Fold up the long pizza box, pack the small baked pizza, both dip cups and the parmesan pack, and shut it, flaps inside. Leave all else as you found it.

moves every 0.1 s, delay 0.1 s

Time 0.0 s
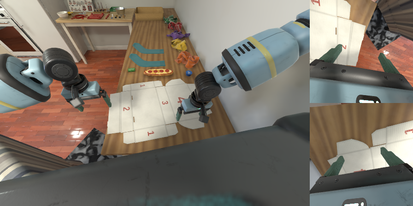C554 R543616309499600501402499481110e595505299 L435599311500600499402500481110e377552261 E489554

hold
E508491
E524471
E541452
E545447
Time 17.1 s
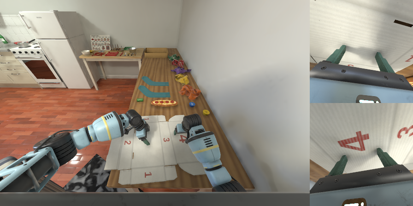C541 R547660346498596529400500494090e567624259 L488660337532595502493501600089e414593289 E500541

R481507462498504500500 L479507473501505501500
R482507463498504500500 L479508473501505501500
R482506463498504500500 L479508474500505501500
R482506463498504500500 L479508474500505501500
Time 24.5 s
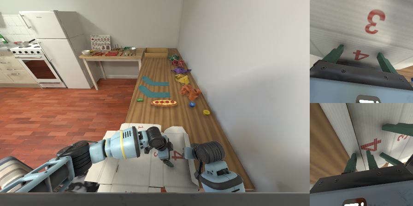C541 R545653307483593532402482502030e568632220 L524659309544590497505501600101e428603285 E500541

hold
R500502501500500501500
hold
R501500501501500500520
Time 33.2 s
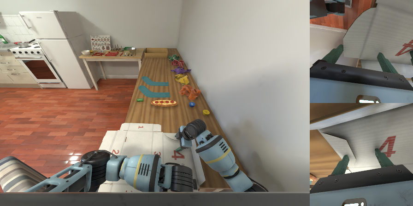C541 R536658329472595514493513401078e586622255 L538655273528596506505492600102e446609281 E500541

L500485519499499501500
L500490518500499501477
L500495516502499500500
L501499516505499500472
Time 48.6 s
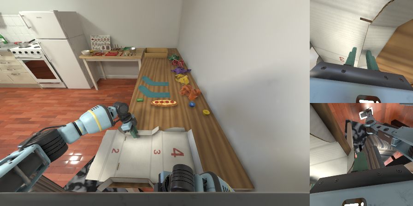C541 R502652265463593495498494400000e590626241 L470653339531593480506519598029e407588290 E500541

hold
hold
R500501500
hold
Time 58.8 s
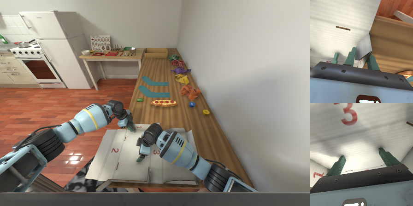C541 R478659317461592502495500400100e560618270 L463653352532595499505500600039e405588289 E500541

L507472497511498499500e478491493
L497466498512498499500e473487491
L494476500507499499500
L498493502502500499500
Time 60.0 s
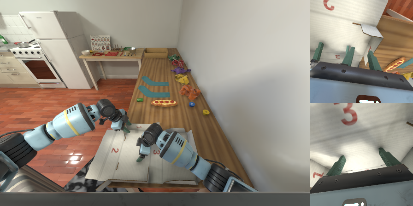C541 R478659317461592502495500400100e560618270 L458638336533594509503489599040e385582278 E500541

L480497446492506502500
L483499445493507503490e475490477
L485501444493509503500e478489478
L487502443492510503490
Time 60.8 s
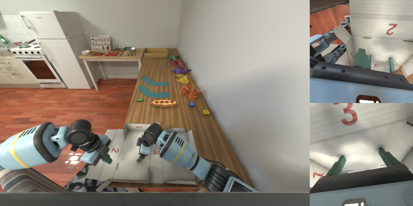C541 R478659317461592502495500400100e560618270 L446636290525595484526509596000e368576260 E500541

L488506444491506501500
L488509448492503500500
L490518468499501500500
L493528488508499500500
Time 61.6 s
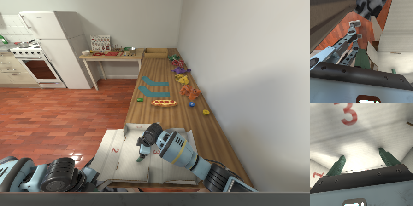C541 R478659317461592502495500400100e560618270 L438653266524597491531501595000e359572241 E500541

hold
hold
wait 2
L498511508506499499500
L496519514511498499512
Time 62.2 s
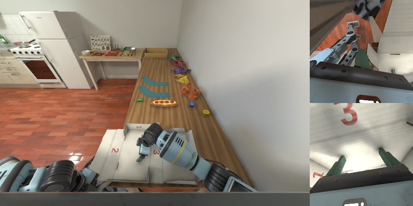C541 R478659317461592502495500400100e560618270 L438653266524597492531501595000e359572241 E500541

L496516520512498499500
L499511526509499499532
L501510526502499500500
L501503519495499500527
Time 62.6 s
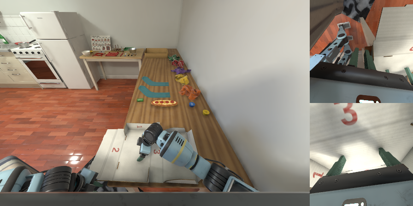C541 R478660318461592502495500400100e560617271 L436658272525597508528485595025e359573239 E500541

L503499513492495498500e504503514
L509499510491491496524
L517498507492489496500
L523497505495489496500
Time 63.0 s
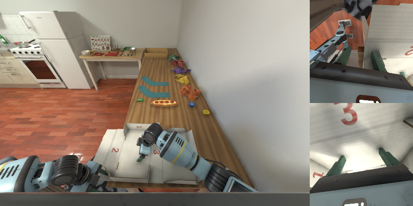C541 R478659317461592502495500400100e560617270 L439658278528596499519495598069e362576245 E500541

L526496503496490496500
L527495501497491497482
L525495498498495498500
L522496496499499499465
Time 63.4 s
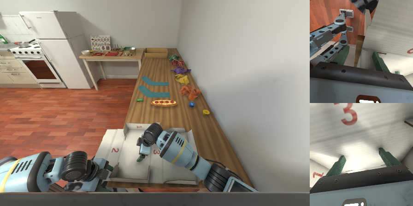C541 R478659317461592502495500400100e560617270 L450656279532595499505500600057e366583249 E500541

L519496499
L516496502500500500472
L509497502
L503498502500500500491
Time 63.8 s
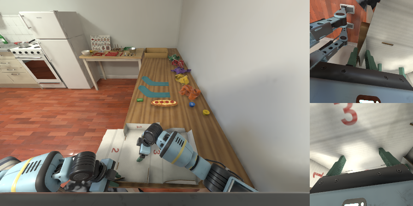C541 R478659317461592502495500400100e560617270 L457654278532595499504500600016e369586252 E500541

L502499499
L502500496
hold
L502500496498501499497
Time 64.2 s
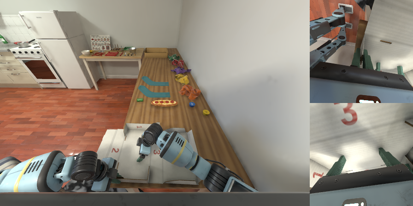C541 R478659317462592502495500400100e560617270 L458654279532595501503498600009e369587253 E500541

hold
L502500496498502499516
L505499497
L509496499497502499534
L513490504496501500500
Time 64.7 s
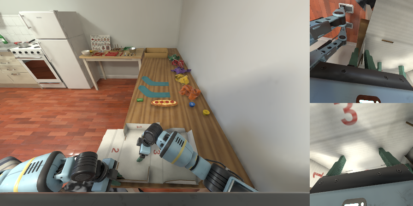C541 R478659317461592502495500400100e560617270 L458654278532595500504499600024e370587253 E500541

L515484505494501500522
L508473504492501500500
L497466504491501500500
L494476503494501500500
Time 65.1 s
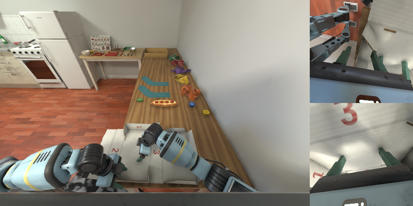C541 R478659317461592502495500400100e560617270 L464646279532594492505507600060e373588260 E500541

hold
hold
hold
hold
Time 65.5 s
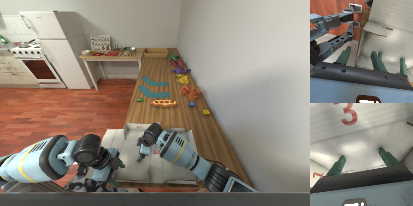C541 R478659317461592502495500400100e560617270 L462640280532594487506512599060e372585261 E500541

hold
L499502502
hold
hold
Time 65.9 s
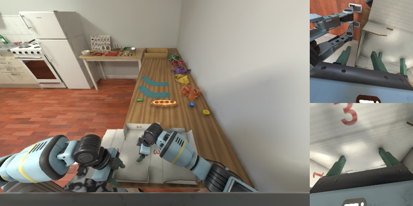C541 R478659317461592502495500400100e560617270 L462640280532594487506512599060e372585261 E500541

hold
R500499500500500499485 L501501526503500502514
R500484501500500499460 L502503551505500504523e515500523
R499469502 L503508559506500504500e520501526
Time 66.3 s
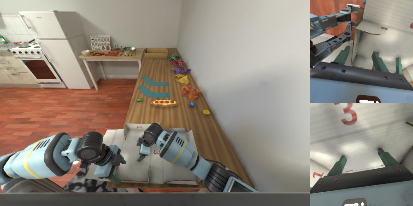C541 R479658317462593501495499400087e561617270 L463641287530595489506509599074e374585262 E500541

R502464503501500500464 L505516553506499504508
R512469514503501499500 L506527545504499503500
R522474531505501499478 L506532539504500502500
R527480540505501500500 L505535528503500502500
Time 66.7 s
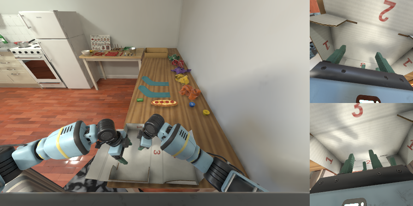C541 R482643322463593505495504400038e561614275 L465649309526597496505502600089e383587273 E500541

R526485542505501500489 L504534517
R524490543505501500500 L501524506
R521495545505501500490 L500513501
R519500549504501499500 L499508499
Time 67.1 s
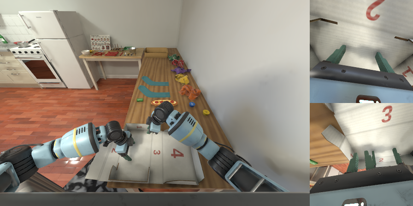C541 R494637343463592514493512401009e567606283 L466660316524597498505500600090e390593275 E500541

R518504550503501499491 L499509499
R517505551503501500500
R516506547
R511516531500500500500
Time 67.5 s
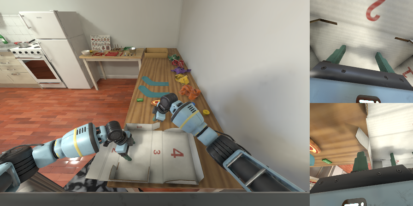C541 R500638362463591518492516402000e565599289 L466660316524597498505501600089e390593275 E500541

R507527513497500500500
R507534501494499500500
R509531499493498500500
R505519499496499500500
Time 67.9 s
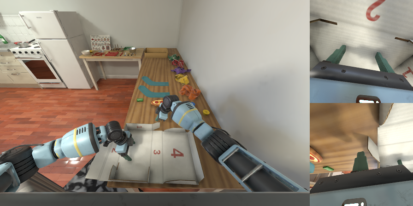C541 R505651367463592510494508401000e559594293 L466660316524597498505501600089e390593275 E500541

hold
hold
hold
R503511493494499500500 L499512500
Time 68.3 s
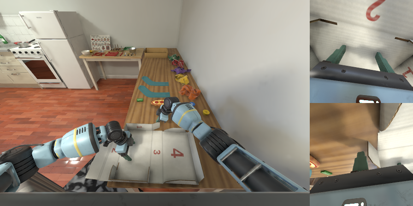C541 R505652367463592509494507400000e558594293 L466660316524597498505501600089e390593275 E500541

R506520486488497500512 L498514501
R505516481488497501500 L498515501
R502506479491498501528
R501502483497500500500
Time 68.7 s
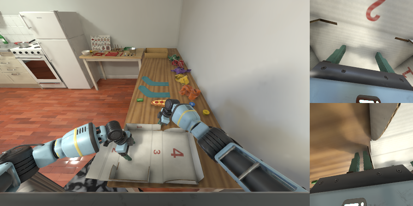C541 R507658359462592494497492400026e557594293 L466660316525597498505501600089e390593276 E500541

R499501490503501499526
R494501491506501499500
R489500492506501500524
R482499494
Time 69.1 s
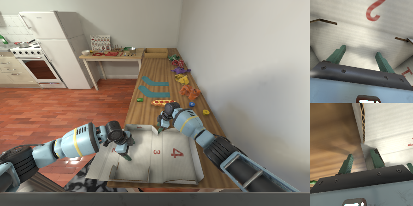C541 R506658355463593500496498400058e562601288 L466660316525597498505501600089e390593276 E500541

R478498497501500500500
R474496500
R474495502500500500482
R476495504
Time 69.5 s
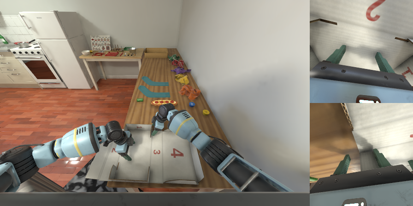C541 R496656353463593502496500400069e559602287 L466660316525597498505501600089e390593276 E500541

R478496505500500500468
R481495504
R484496502500500500472
R491497501
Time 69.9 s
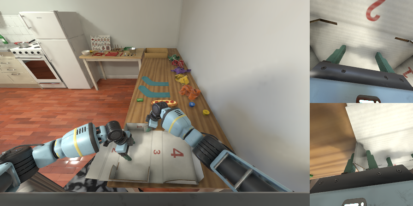C541 R488654354463593502496500400024e551598289 L466660316525597498505501600089e390593276 E500541

R496498501500501500492
R499500501500500501495
R499501501
R499501501499500500500
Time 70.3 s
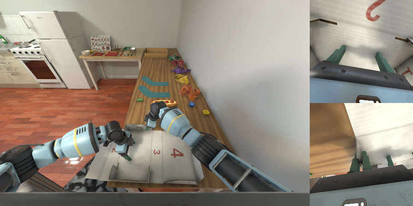C541 R486654354463593502496501400009e550598289 L466660316525597498505501600089e389593275 E500541

hold
hold
R498501501499501500516
R495500500
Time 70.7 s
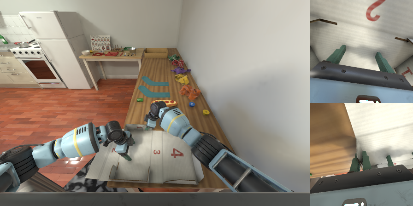C541 R486654354463593502496500400009e549597289 L466660316525597498505501600089e390593275 E500541

R492498499500500500533
R487492499504501500500
R484484498508502500521
R492473498510502500500
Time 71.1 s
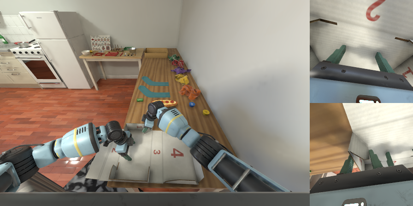C541 R481651353463593506494504400052e548598289 L466660316525597498505501600089e390593276 E500541

R503467498511502500500
R505477500508502500500
hold
hold
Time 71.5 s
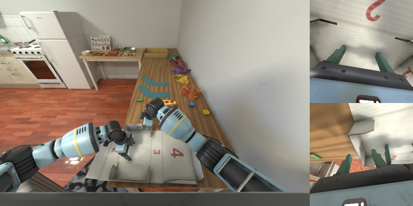C541 R482639352463591520492518402059e554602287 L466660317525597498505501600089e389593276 E500541

hold
hold
hold
hold
R499502503
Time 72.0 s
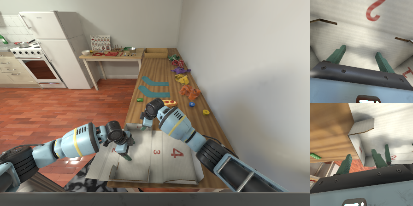C541 R482640352463591519492517402059e555602287 L466660316525597498505501600089e390593276 E500541

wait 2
R500501502
hold
L497508501501500500486
L495495501
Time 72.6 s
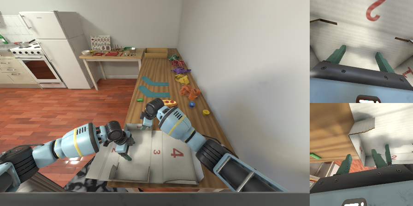C541 R481640352463591519492517402059e554602287 L466660316525597498505501600089e390593275 E500541

R501501489498499500507 L484487501499490502470
R502499466496499501500 L468484500496472504500
R502504450495499502508 L456490496494460506470
R501512449493499502500 L452494494494456506500e474487479
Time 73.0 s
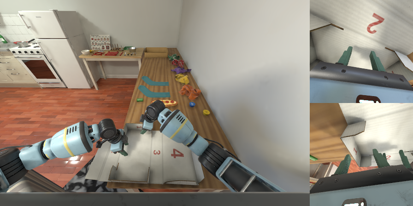C541 R482639342462591516492514401072e557605284 L456655316520598500478504597047e385590272 E500541

R500523456492498501507 L450496494495457505481
R499531466492498501500 L448499492495458505500
R499535475493499501500 L447501488495459505490
R500535483495499501500 L446502486496460505500
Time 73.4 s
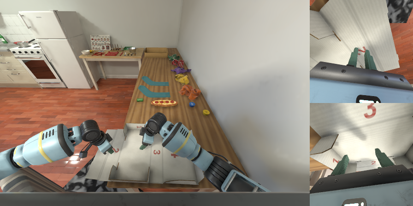C541 R482649325460592505494503400080e562614275 L434653313511599503424506564014e373585262 E500541

R500529491 L448505486497463504489
R500518497 L453508487498467504500
R500510499 L464513490499474503500
R501507500 L476519494500483502500
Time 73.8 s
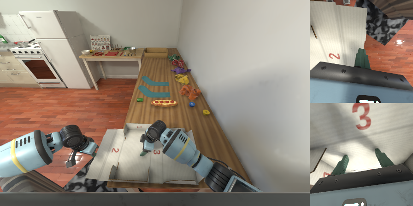C541 R482659322459591502495500400080e562617271 L413655307502600503401502517000e365579250 E500541

R501508500 L487520496500491502500
L495515498
L500509501
hold
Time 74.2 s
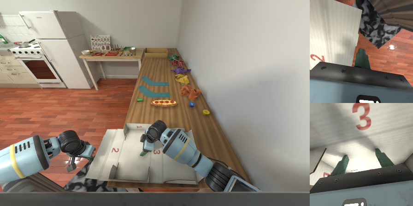C541 R482659323459591502495500400080e562617271 L408663306500600504400500505000e364580248 E500541

hold
hold
R501508500
L500500500
hold
L500500500
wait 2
R501512501 L504500501
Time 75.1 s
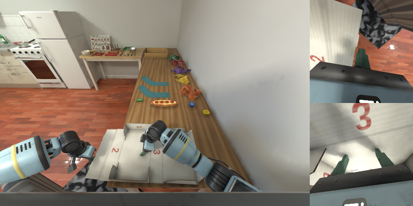C541 R482659322459591502495500400080e562617271 L408663306500600504400500505000e364580248 E500541

R501515502 L509500502
R502515503 L510500502
L508500502
L508495502
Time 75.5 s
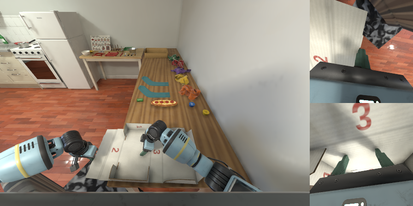C541 R482659323458591502495500400080e562617271 L411662306499600504400499505000e365581249 E500541

L510486501499501497500
L515473501499501492500e494486499
R500516501 L521462501499501486520e491480496
L525460501499501481500
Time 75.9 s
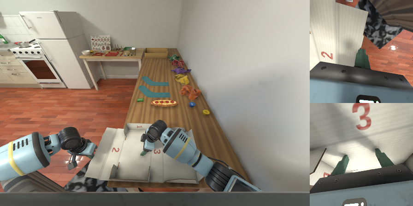C541 R482659323459591502496500400080e562617272 L413654306504600503400504505000e364578249 E500541

L529465501499501477538
L528476500499501475500
L525486500499501475528
L524499500499501475500
